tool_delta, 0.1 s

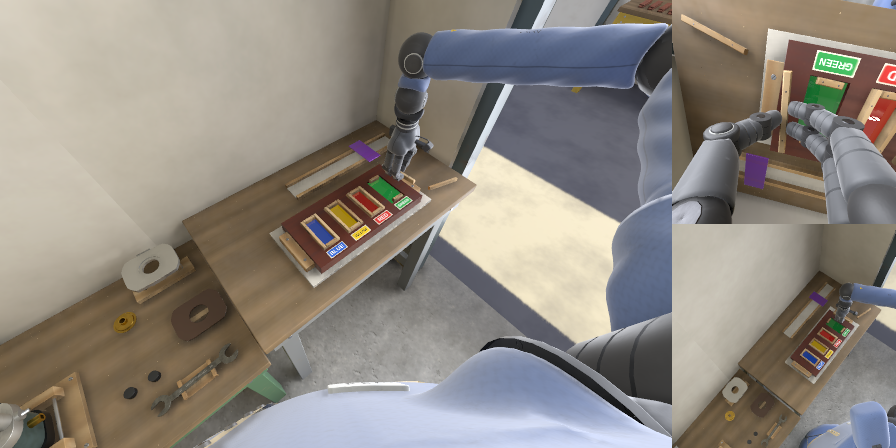R 204 645 699, 8 99 10, -68 12 -72, 5, tips 0 -14 176, 15 14 177, -15 13 177. Base. Head -13 53. Camera 745, 0 80 60, 100 0 0

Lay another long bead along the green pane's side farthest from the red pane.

R495526504499502514495t500508497i500493498m500493498 B500500500 E500499
